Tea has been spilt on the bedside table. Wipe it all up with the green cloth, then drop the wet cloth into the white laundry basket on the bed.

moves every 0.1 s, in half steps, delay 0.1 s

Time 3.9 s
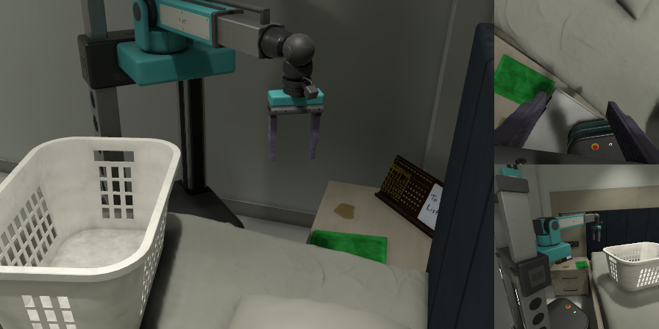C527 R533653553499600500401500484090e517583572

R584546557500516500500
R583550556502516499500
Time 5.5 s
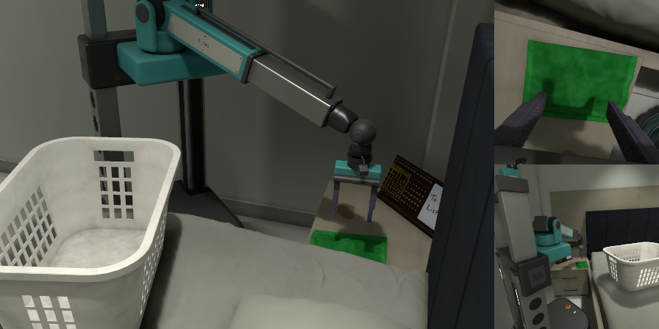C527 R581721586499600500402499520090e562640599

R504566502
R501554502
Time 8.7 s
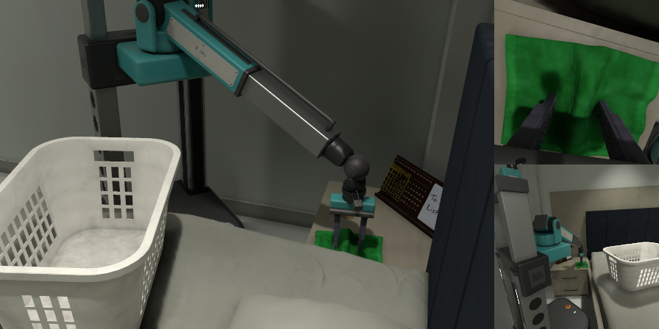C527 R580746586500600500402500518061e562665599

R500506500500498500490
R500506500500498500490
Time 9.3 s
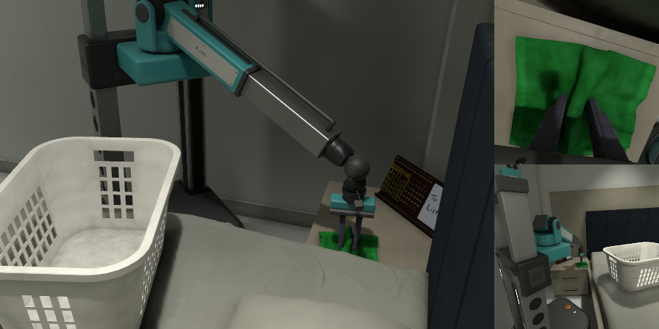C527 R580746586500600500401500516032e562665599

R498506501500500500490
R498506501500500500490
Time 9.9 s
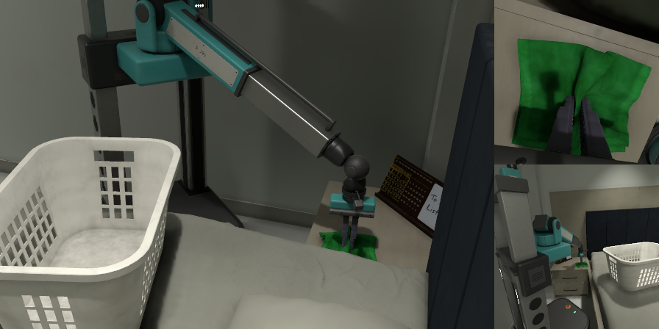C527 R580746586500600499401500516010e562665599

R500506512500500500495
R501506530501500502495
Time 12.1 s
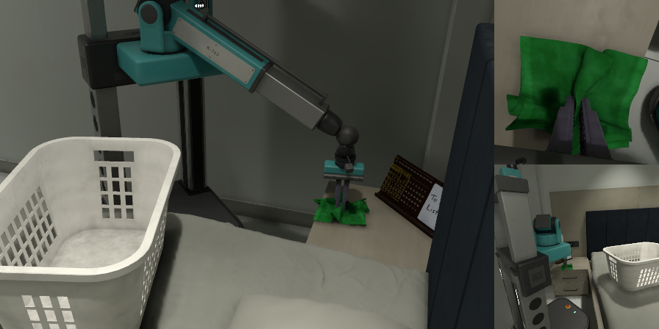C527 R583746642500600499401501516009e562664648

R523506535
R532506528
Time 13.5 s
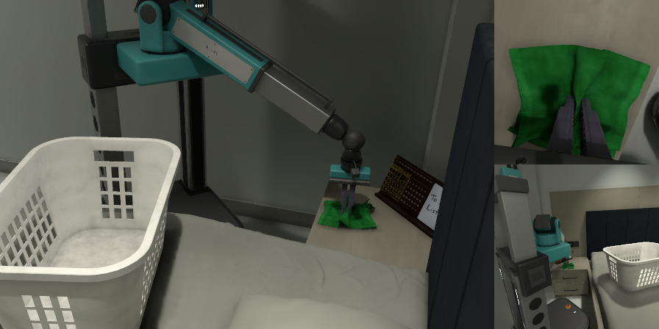C527 R586746634501600500401501516009e565664641

R478506543
R491504552
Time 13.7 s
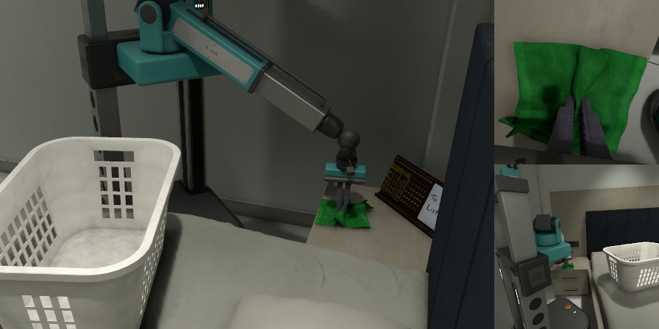C527 R582746637501600500401501516009e562664644

R502504555
R513506555
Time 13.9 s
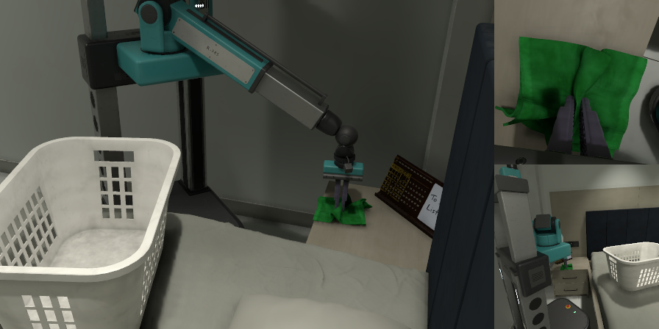C527 R582746642501600499401501516009e561664648

R528506548
R540504541
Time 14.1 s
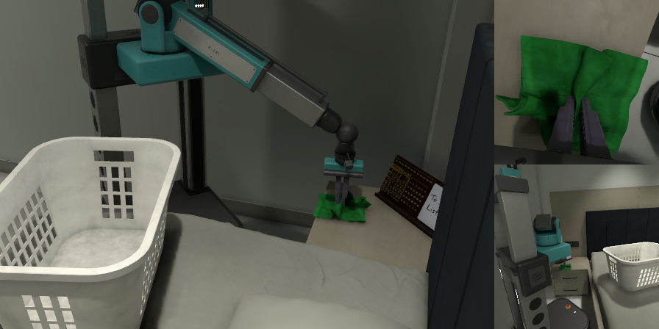C527 R584746647500600499401500516009e562664653

R549506520
R551506496
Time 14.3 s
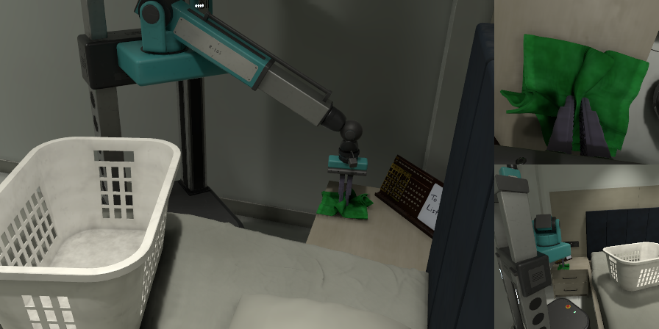C527 R588746651500600499401500516009e566664656

R546504471
R534504455
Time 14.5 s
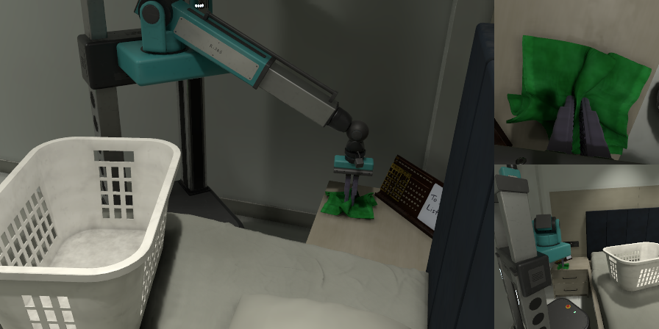C527 R593746650500600500401500516009e571664656

R518504443
R504504440
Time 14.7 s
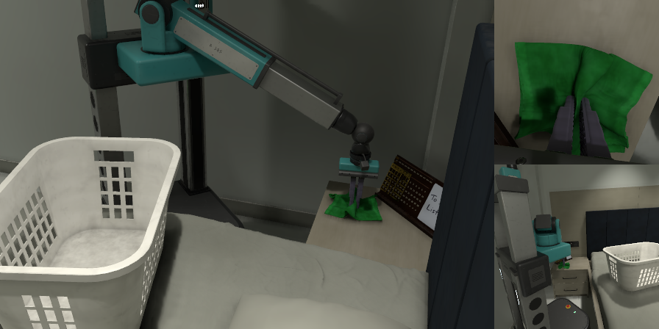C527 R596746645500600500401500516009e574664652

R488504440
R477506444
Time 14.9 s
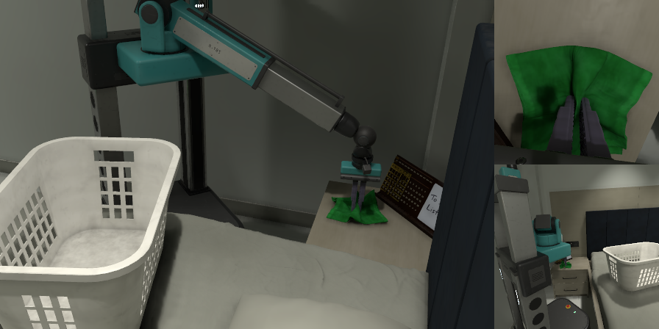C527 R596746639500600501401500516009e575664647

R463506457
R452504473
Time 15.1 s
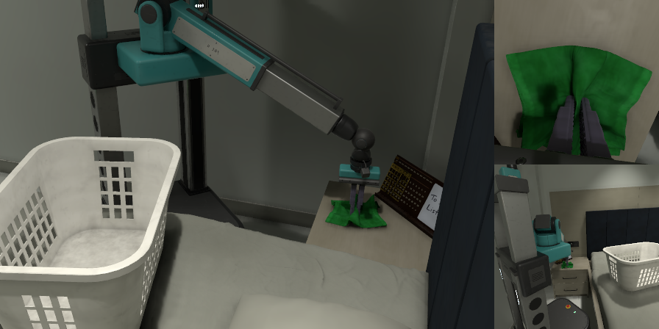C527 R593746634501600501401501516009e573664642

R449506500
R455506526
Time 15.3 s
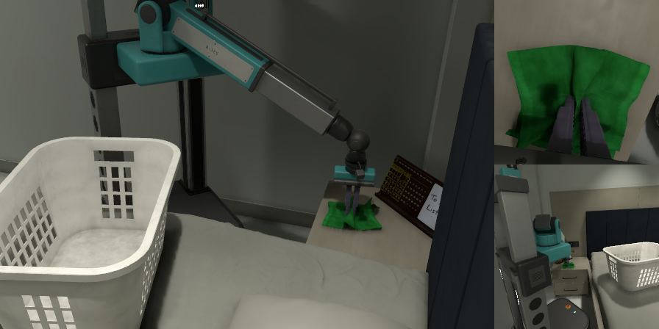C527 R588746632501600500401501516009e568664639

R469506546
R484506556
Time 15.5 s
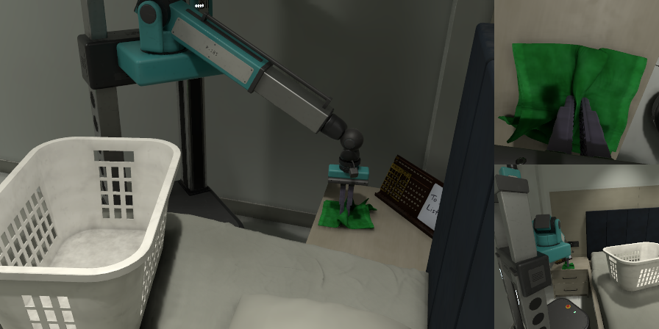C527 R584746635501600500401501516009e564664642

R495506542
R499506522
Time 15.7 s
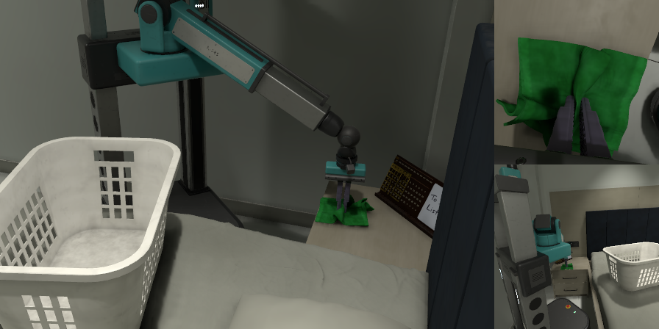C527 R583746640501600499401501516009e562664647

hold
hold
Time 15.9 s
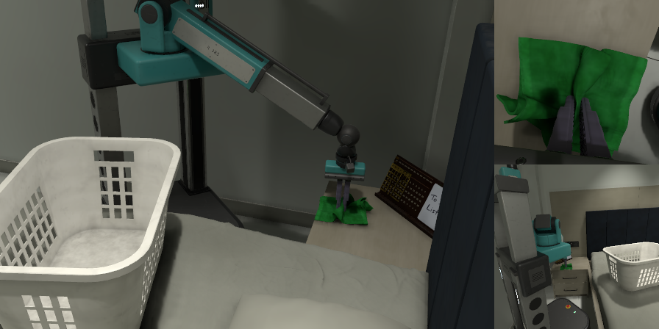C527 R583746641501600499401501516009e562664649

R499482503
R499460503
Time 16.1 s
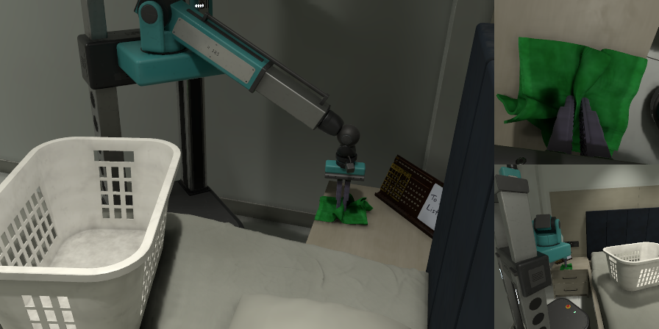C527 R583745641500600499401501516009e562664649

R497434499
R495416496
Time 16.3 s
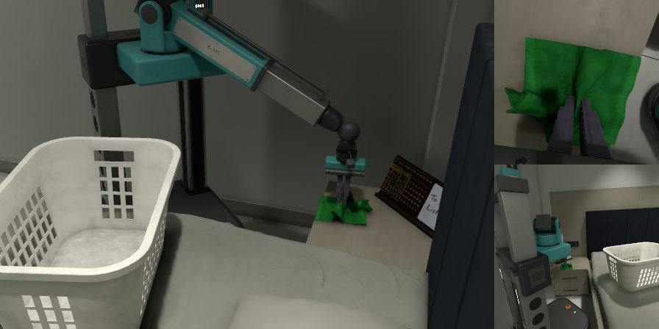C527 R583740642500600500401500516009e562660649

R487402489501490502500
R478394483501478502500
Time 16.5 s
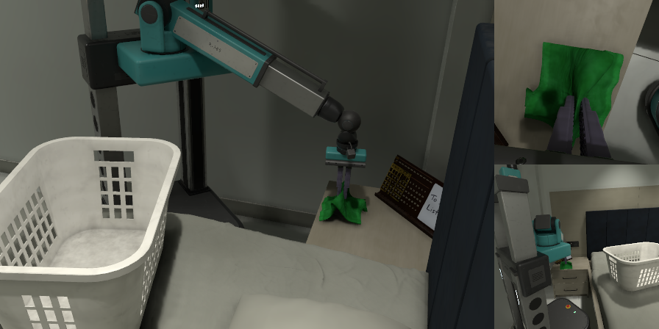C527 R583731641500600500401500515009e561653649

R466394473500470500500
R456402463500468500500
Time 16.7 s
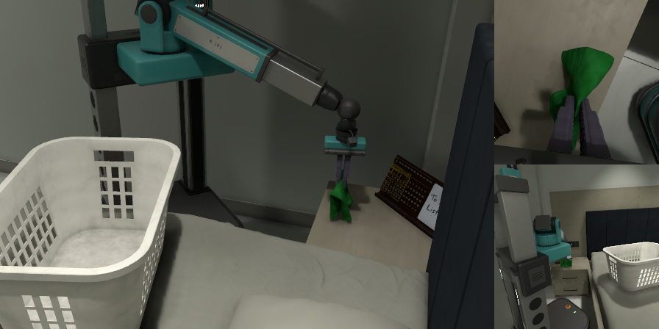C527 R580719639500600500400500506009e559643647

R446410455498468501500
R441416451498466501500
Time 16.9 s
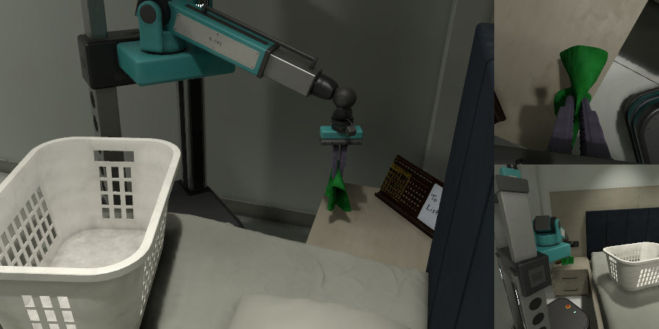C527 R575709635501600500400501494009e554633644

R436420449500466500500
R435422448501468502500
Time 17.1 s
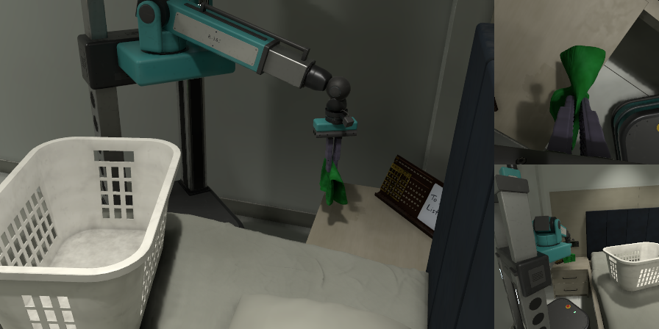C527 R568700630501600500402501482009e548625641

R437422447499468503500
R438424448498468501500
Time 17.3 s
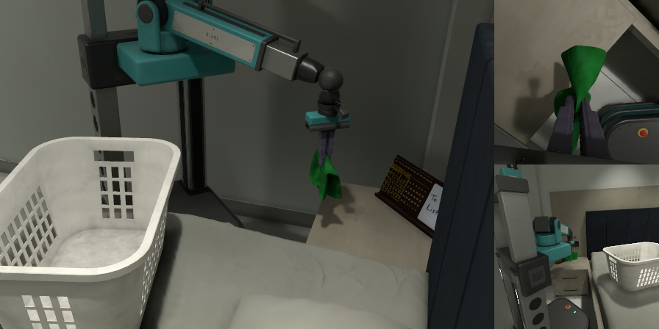C527 R561692624501600501404501471009e541618636

R447436457498472501500
R458450467498478501500
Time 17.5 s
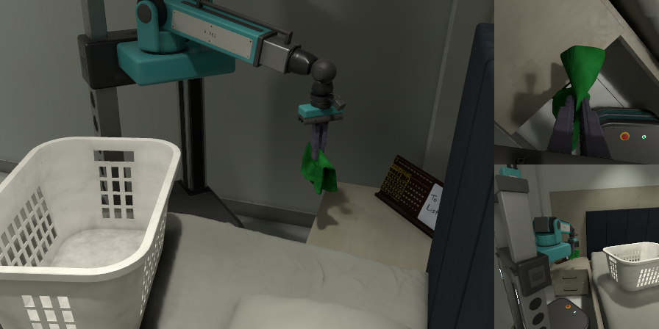C527 R555684619501600500408501461009e535611632

R477472481498486501500
hold
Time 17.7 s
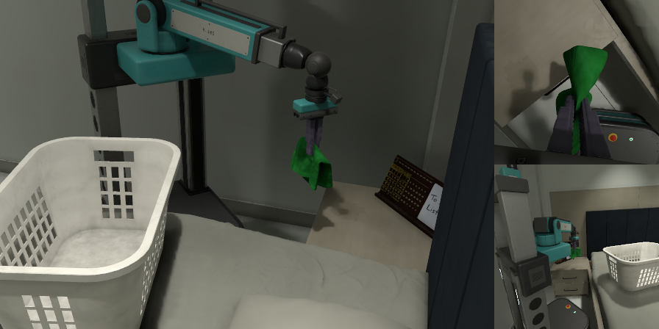C527 R551679616500600500411500455009e531606630

hold
hold
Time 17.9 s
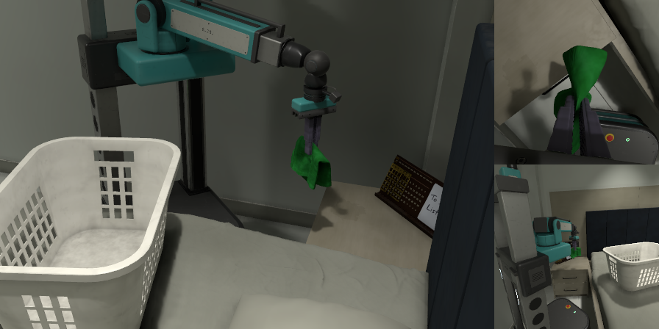C527 R551679615500600499411500454009e530605629

hold
hold
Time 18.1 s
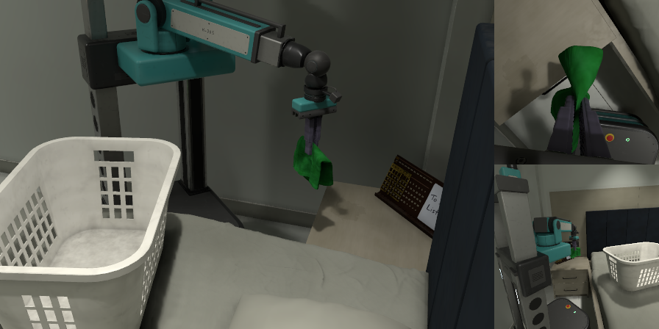C527 R551679615500600499411500454009e530605629

hold
hold
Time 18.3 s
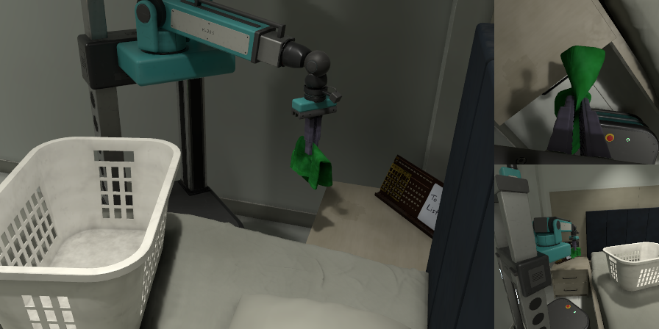C527 R551679615500600499411500454009e530605629

hold
hold
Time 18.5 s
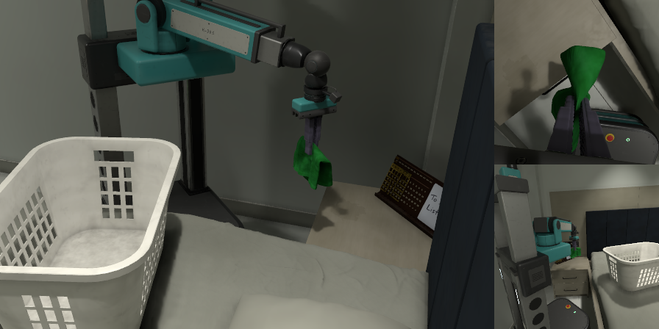C527 R551679615500600499411500454009e530605629

hold
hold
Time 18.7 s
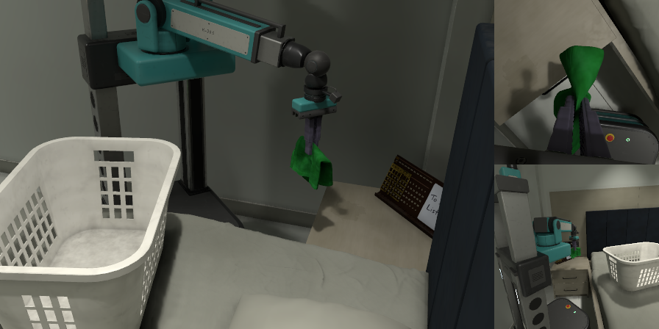C527 R551679615500600499411500454009e530605629

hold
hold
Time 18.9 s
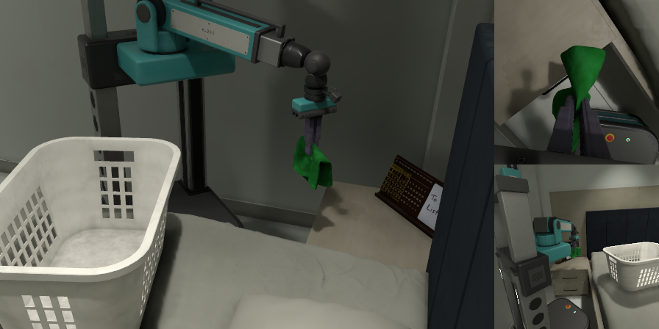C527 R551679615500600499411500454009e530605629

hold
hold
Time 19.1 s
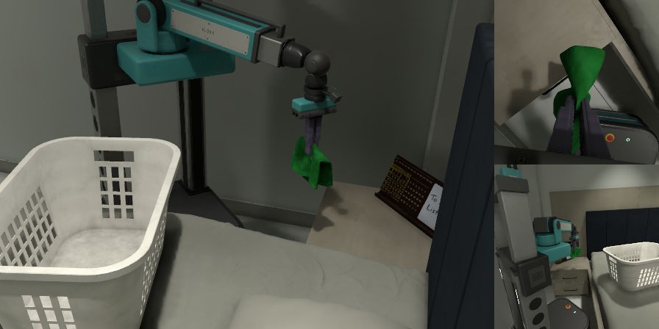C527 R551679615500600499411500454009e530605629

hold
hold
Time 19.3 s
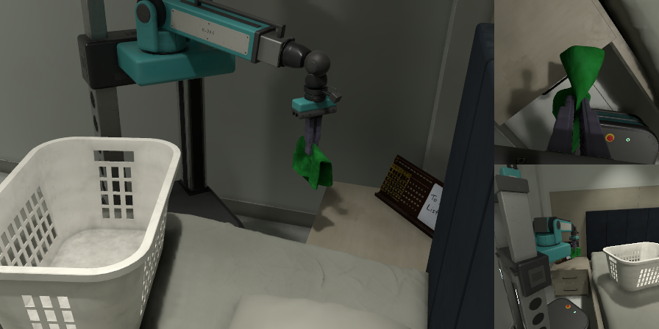C527 R551679615500600499411500454009e530605629

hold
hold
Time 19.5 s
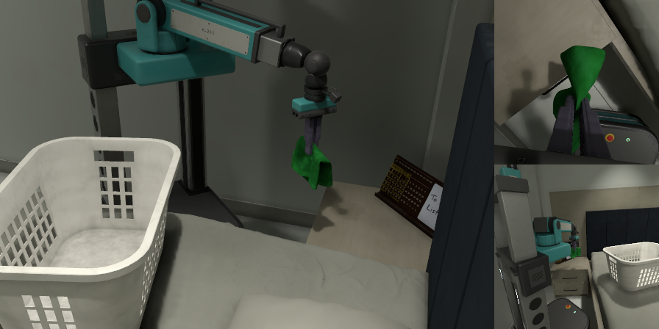C527 R551679615500600499411500454009e530605629

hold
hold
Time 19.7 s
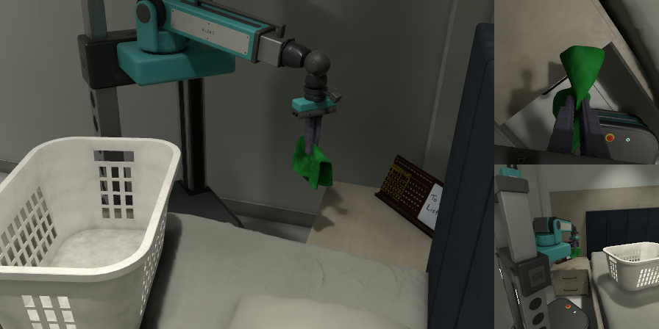C527 R551679615500600499411500454009e530605629

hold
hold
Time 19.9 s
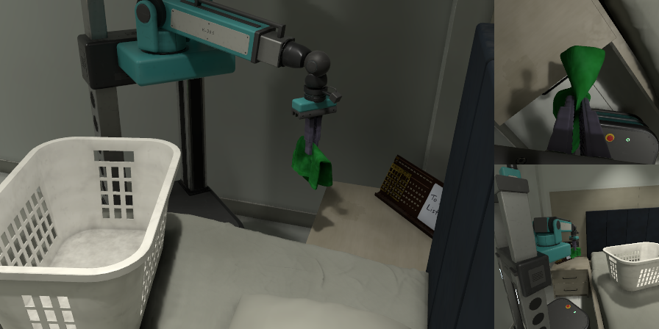C527 R551679615500600499411500454009e530605629

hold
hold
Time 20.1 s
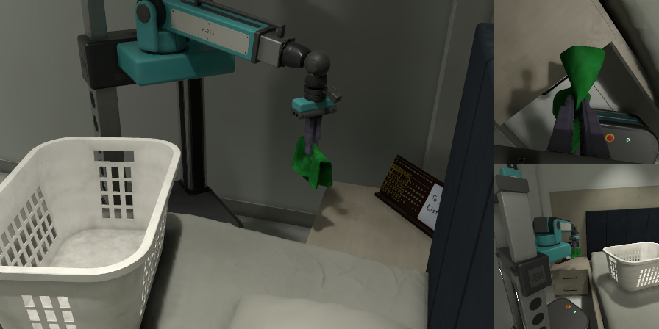C527 R551679615500600499411500454009e530605629

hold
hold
